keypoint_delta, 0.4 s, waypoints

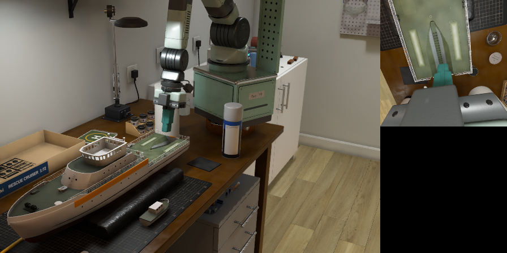R -68 523 1340, -10 98 -18, -87 0 50, 0. Camera 641, 1 36 93, 100 -2 0

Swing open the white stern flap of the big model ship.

R509526502503499497495499502
